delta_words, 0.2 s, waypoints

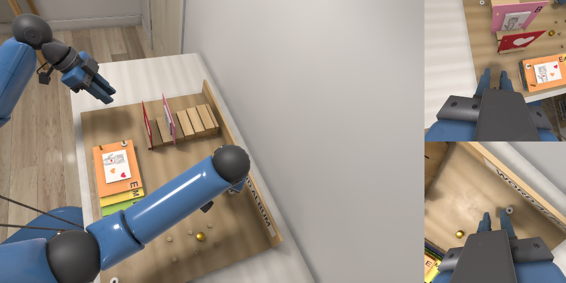R 121 636 303, 10 95 28, 93 1 -37, 24. L -223 568 521, 58 82 0, 0 0 -100, 24. Base. Camera 692, 12 82 56, 99 -14 0

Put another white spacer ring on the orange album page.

R right 32 down 3 near 2 ccw 1 tipright 1 L right 0 B500500500
